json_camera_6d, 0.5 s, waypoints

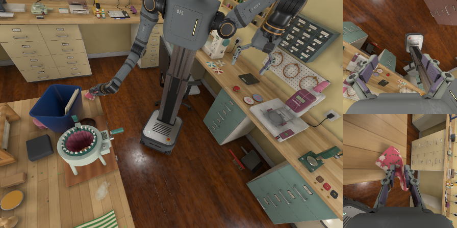R -559 -161 1108, -81 4 58, -18 -97 -18, 23. L 305 -184 626, -18 61 77, -93 -36 7, 106. Camera 1756, 18 -61 -77
{"right": {"position": [-0.559, -0.161, 1.108], "rotation": [-0.555, 0.253, -0.792, -0.181, -0.966, -0.182], "gripper": 0.023}, "left": {"position": [0.305, -0.184, 0.626], "rotation": [-0.323, 0.701, -0.635, -0.929, -0.364, 0.071], "gripper": 0.106}}

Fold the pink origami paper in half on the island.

{"right": {"position": [-0.544, -0.148, 1.084], "rotation": [-0.569, 0.190, -0.800, -0.235, -0.970, -0.063], "gripper": 0.023}, "left": {"position": [0.306, -0.184, 0.626], "rotation": [-0.323, 0.701, -0.636, -0.929, -0.364, 0.071], "gripper": 0.106}}
